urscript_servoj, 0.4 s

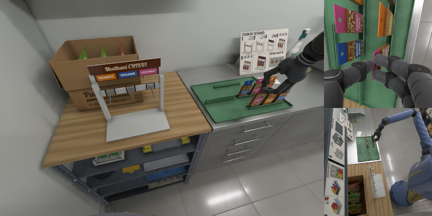R joints 123 51 -120 106 -63 11 -66, 823 -311 147, 28 18 -94, -80 -50 -33, 0, tips 0 -19 177, 15 2 172, -15 0 171. Torso joints 643. Base. Camera 135 18 553, 68 23 -70, 31 -95 -1
servoj([2.1533, 0.8888, -2.0876, 1.8519, -1.1044, 0.2000, -1.1557])
rq_move(255)
set_thumb([0.000, -0.019, 0.177])
set_index([0.015, 0.002, 0.172])
set_middle([-0.015, 0.000, 0.171])
set_torso([0.643])
set_base([0.000, 0.000, 0.0000])

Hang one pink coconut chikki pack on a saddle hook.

servoj([2.1965, 0.8790, -2.0758, 1.8340, -1.1397, 0.2448, -1.1517])
rq_move(254)
set_thumb([0.000, -0.015, 0.176])
set_index([0.015, -0.001, 0.171])
set_middle([-0.015, -0.003, 0.170])
